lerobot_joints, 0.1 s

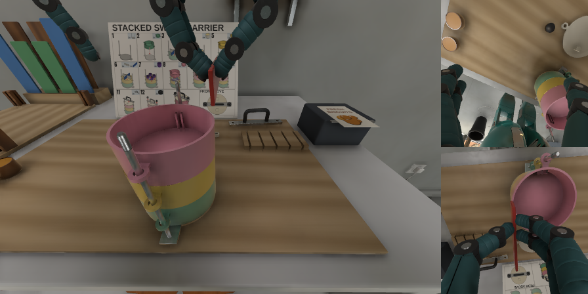R joints 106 41 -76 109 103 -82 2, 365 7 211, 0 7 -100, 3 100 7, 0, tips 0 -8 145, 12 8 146, -12 8 147. L joints 83 75 -58 115 -80 96 -5, 404 248 218, 0 0 -100, 43 -90 0, 126, tips 0 75 145, 12 -74 146, -12 -74 147. Torso joints 483. Base. Head 0 37. Camera 195 0 232, 80 0 -60, 0 -100 0
{"right_j1.pos": 106.4, "right_j2.pos": 41.1, "right_j3.pos": -76.5, "right_j4.pos": 108.9, "right_j5.pos": 103.1, "right_j6.pos": -82.2, "right_j7.pos": 1.7, "right_grip.pos": 0, "right_thumb_x.pos": 0.0, "right_thumb_y.pos": -8.2, "right_thumb_z.pos": 145.0, "right_index_x.pos": 11.5, "right_index_y.pos": 7.9, "right_index_z.pos": 146.3, "right_middle_x.pos": -11.5, "right_middle_y.pos": 7.7, "right_middle_z.pos": 146.6, "left_j1.pos": 82.8, "left_j2.pos": 75.1, "left_j3.pos": -57.7, "left_j4.pos": 114.7, "left_j5.pos": -79.7, "left_j6.pos": 96.3, "left_j7.pos": -5.1, "left_grip.pos": 100, "left_thumb_x.pos": 0.0, "left_thumb_y.pos": 75.4, "left_thumb_z.pos": 145.5, "left_index_x.pos": 11.5, "left_index_y.pos": -74.1, "left_index_z.pos": 146.4, "left_middle_x.pos": -11.5, "left_middle_y.pos": -73.8, "left_middle_z.pos": 146.8, "t1.pos": 482.7, "forward.pos": 0.0, "left.pos": 0.0, "turn_left.pos": 0.0, "pan.pos": -0.1, "tilt.pos": 37.2}

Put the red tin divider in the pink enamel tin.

{"right_j1.pos": 109.3, "right_j2.pos": 35.3, "right_j3.pos": -76.3, "right_j4.pos": 107.3, "right_j5.pos": 104.6, "right_j6.pos": -81.7, "right_j7.pos": 6.5, "right_grip.pos": 0, "right_thumb_x.pos": 0.0, "right_thumb_y.pos": 4.2, "right_thumb_z.pos": 139.0, "right_index_x.pos": 11.5, "right_index_y.pos": -0.7, "right_index_z.pos": 142.9, "right_middle_x.pos": -11.5, "right_middle_y.pos": -2.8, "right_middle_z.pos": 142.1, "left_j1.pos": 82.4, "left_j2.pos": 74.7, "left_j3.pos": -58.0, "left_j4.pos": 114.4, "left_j5.pos": -79.9, "left_j6.pos": 96.1, "left_j7.pos": -5.3, "left_grip.pos": 100, "left_thumb_x.pos": 0.0, "left_thumb_y.pos": 75.3, "left_thumb_z.pos": 145.5, "left_index_x.pos": 11.5, "left_index_y.pos": -74.1, "left_index_z.pos": 146.5, "left_middle_x.pos": -11.5, "left_middle_y.pos": -73.7, "left_middle_z.pos": 146.9, "t1.pos": 484.5, "forward.pos": -0.1, "left.pos": 0.0, "turn_left.pos": 0.0, "pan.pos": -0.1, "tilt.pos": 37.2}
